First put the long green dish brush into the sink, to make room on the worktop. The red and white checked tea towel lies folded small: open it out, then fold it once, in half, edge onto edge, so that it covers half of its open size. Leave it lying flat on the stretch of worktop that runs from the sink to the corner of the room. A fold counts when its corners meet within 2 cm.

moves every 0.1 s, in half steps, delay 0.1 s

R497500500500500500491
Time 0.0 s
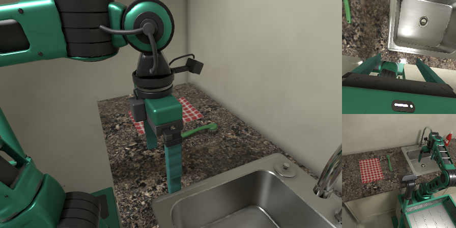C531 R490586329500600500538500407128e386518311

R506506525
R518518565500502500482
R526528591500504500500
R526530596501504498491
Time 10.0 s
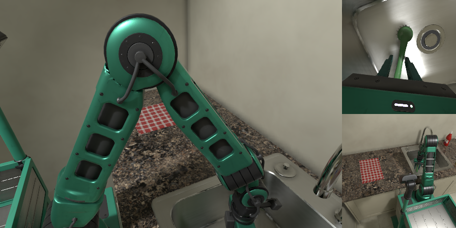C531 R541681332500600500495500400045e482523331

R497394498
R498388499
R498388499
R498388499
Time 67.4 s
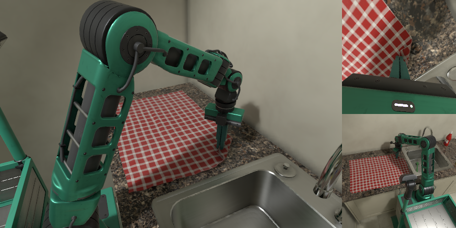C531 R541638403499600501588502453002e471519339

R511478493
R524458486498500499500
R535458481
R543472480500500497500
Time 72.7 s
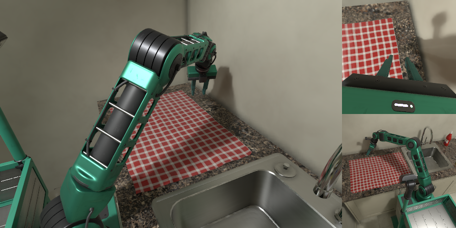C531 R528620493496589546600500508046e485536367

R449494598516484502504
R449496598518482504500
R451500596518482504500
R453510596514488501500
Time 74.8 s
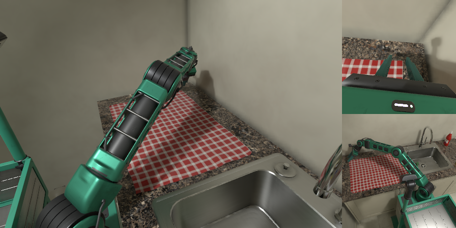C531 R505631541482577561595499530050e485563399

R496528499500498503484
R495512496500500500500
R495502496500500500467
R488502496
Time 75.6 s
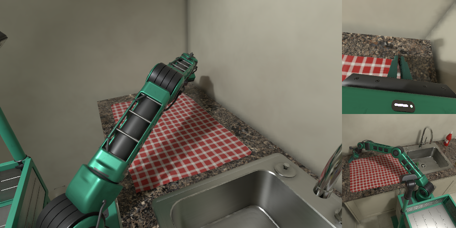C531 R502637540479577560595501531009e487565399

R482502494500500500495
R486502495
hold
R494504498
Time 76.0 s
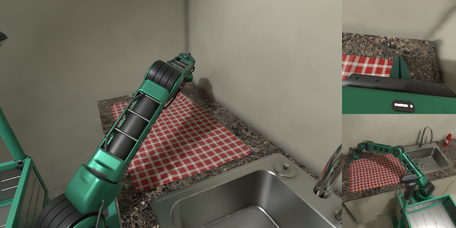C531 R499637539479577560595501531003e486563398

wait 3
R486468492498500499500
R475432483
R462414478497500498500e491478488
R456426476
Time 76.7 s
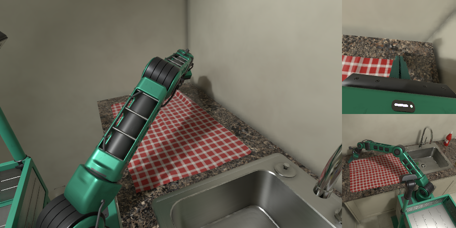C531 R497630538480577560595501531003e484558396

R444436471
R436446465497500498500
R425462462
R420478460496500499500
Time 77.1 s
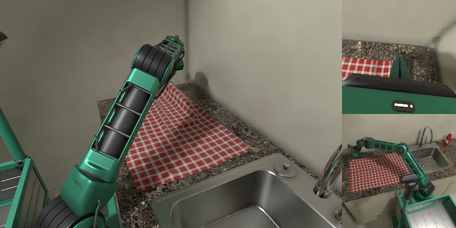C531 R486616532481579558595500531003e478547389

R420500460
R420520463
R429538465498500499500
R437552466497500498500
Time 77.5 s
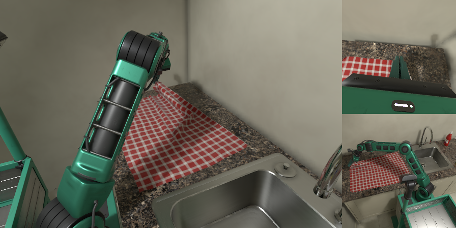C531 R469616524481580557595500531003e472538382

R454558474
R468558483497498500500
R478558486497500500500
R483556489498500499500
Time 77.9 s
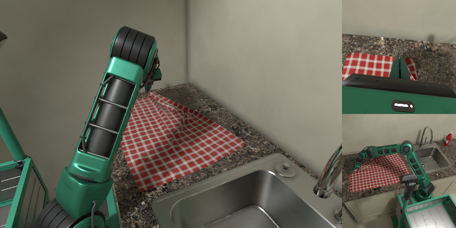C531 R458628518482581556595500531003e469536381

R491532493
hold
R498498499
hold
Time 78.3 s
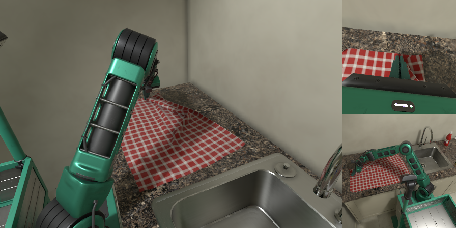C531 R456636517482581555595500531003e470537382

hold
hold
R500500500
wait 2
R497498500
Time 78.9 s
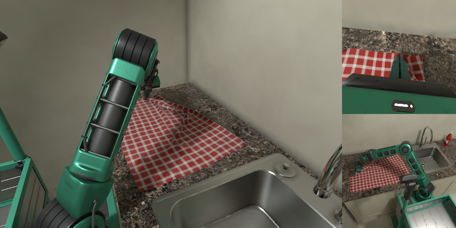C531 R456636517482582555595500531003e470537382

hold
hold
hold
R498498499500500500532
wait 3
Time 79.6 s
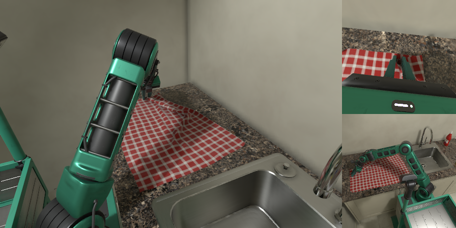C531 R456636517482582555595500531033e470537382

hold
hold
R498484499
R502458497
R505448496497496498500
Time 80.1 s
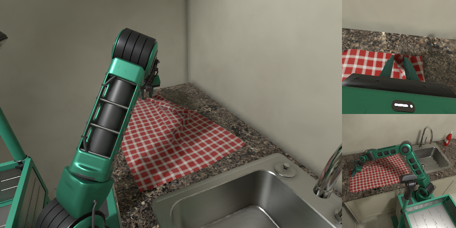C531 R457634517482581555595500531035e470537382

R504462498492486494500
R500480500489478489503
R498492499485476486500
R498496496484474485504
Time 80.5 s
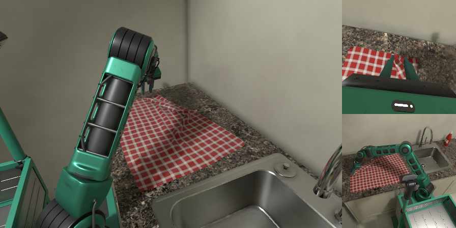C531 R458627517481586547591497542035e467536382

R500498497484472485500
R498498499484472485500
R500500497484472485500
R501498496484472485500
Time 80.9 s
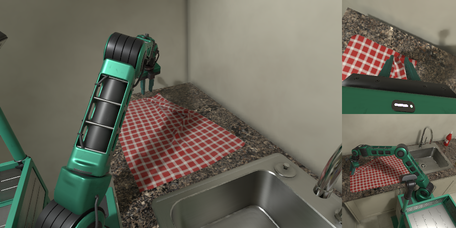C531 R458627516482593533579494561039e461540390

R501500498484472485500
R501498498485474483504
R501500498485474483500
R501498498485472486505
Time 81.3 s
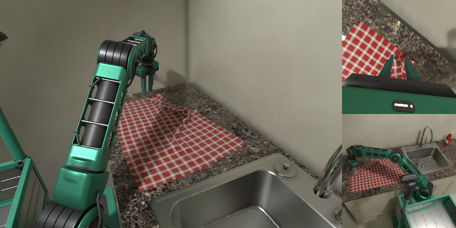C531 R459626516488598518564493577039e453546400

R501500498484472485500
R502498497484472485500
R501498498484472485500
R504500498487480487500
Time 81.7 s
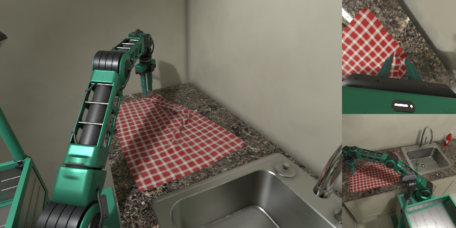C531 R460626516496600505545498589044e444554409

hold
hold
R497498498500500500500
hold
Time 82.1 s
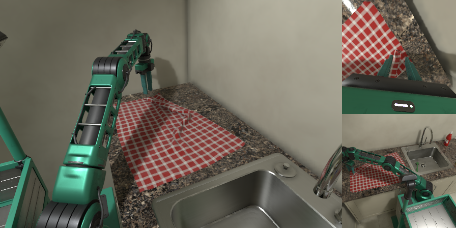C531 R460626516500600500539500592044e441560414

hold
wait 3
R498500496
hold
hold
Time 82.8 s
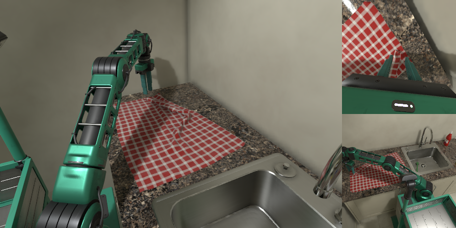C531 R460626516500600500539500592044e441560414

hold
R494502498500486500500
R493506499501472498497
R494508501501468498500
R493508499500468500500
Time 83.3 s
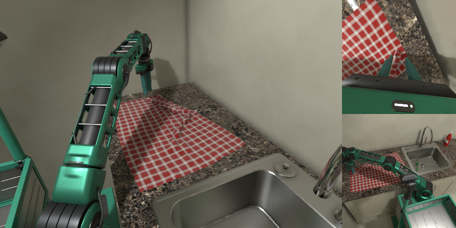C531 R460627516500600500529500596044e441559413

R493508499500468500500
R493508499500468500500
R494508498500468500497
R496508499502470501496
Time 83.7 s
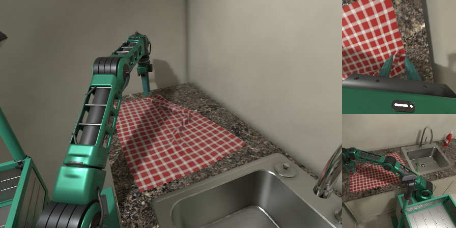C531 R459629516500600500505500600041e442560414

R494506501502468501500
R494510501500470500500
R494520498500478500500
R494530498500486500500
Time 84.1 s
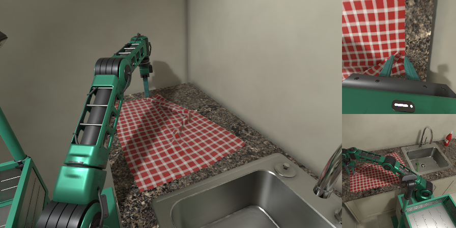C531 R458631517500600501481499598037e443561414

R494532498
R496530499500500500488
R500516497
R499504494501500498476
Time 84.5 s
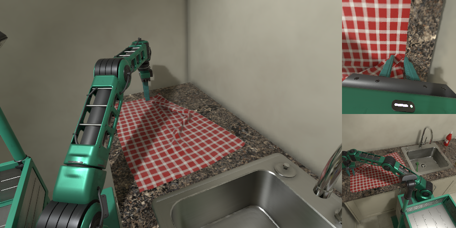C531 R457638517500600501475499597037e443561415

R499502492
R499502489500500500490
R500502487500500500494
R501502486500500500494
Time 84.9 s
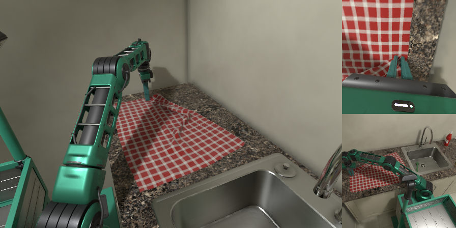C531 R458638515500600501476499597012e442559413

R499502484
R501502486500500500495
hold
R498500493
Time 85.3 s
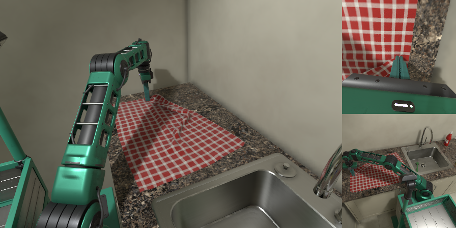C531 R459638513500600501475499597002e442556411

hold
R497502498
hold
hold
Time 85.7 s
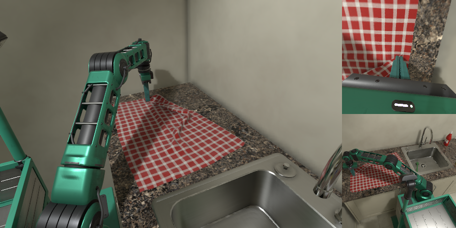C531 R459638512500600501475499597002e441555411

hold
hold
R503480500502514501500
R508458499503528502500
R511446499506534502500
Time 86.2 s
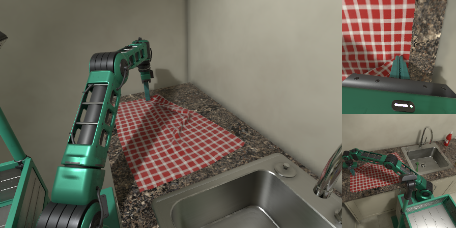C531 R459636512500600502483498598002e442555410

R508446499504534501500
R508444499504534501500
R507444498504534501500
R505446496504534501500
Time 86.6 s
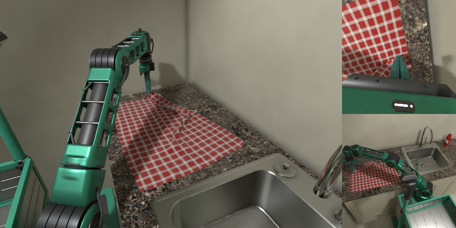C531 R462624513499600506509495599002e444551407

R504446495504534501500
R502448494503534502500
R501450493503536502500
R499448492504534501500
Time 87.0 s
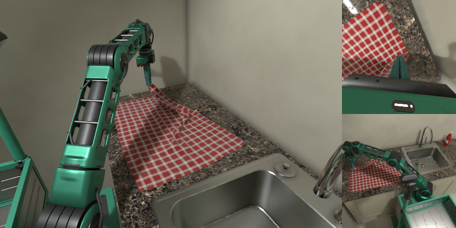C531 R463613512499600509534492594002e444548404

R497448490504534501500
R497450490504534501500
R497448490504534501500
R497444490504534501500e501510508
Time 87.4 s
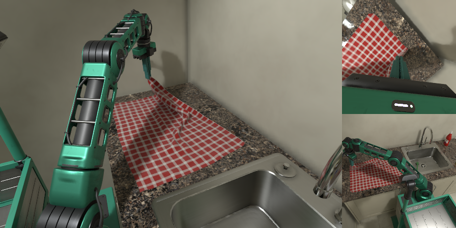C531 R464601510501599512558490581002e442544401

R499452492504530501500
R496470495503520500500
hold
hold
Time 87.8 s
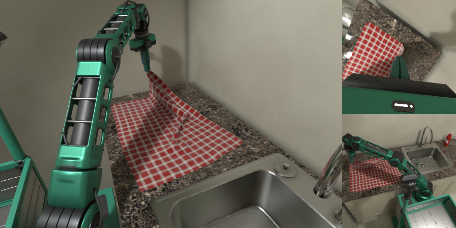C531 R464593509503599514572488569002e439543400

hold
hold
R497498498
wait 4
R528502522510500500500
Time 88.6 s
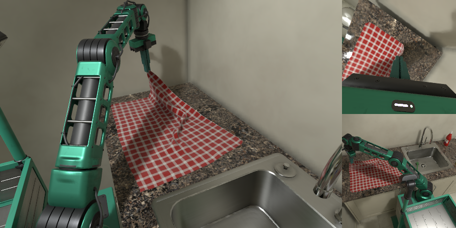C531 R464593509503599514572488569002e439543400

R560504547520500498500
R574510555525500497500
R569514554526500495500
R569526551525500497500
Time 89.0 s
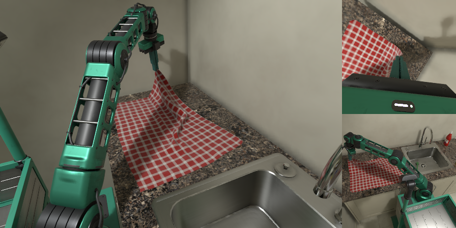C531 R476595518504596528571478567002e445545401

R560538547522500497500
R560548544522500497500
R555554540520500498500
R550558537517500498500
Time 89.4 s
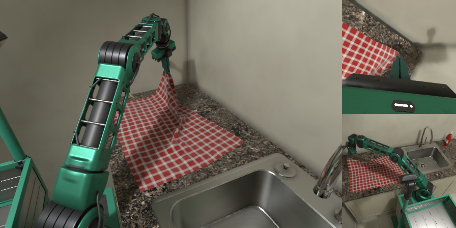C531 R491604529506591542571466562002e454546399

R544564534516500499500
R542568530513500500500
R538570527510500500500
R530566521507500501500
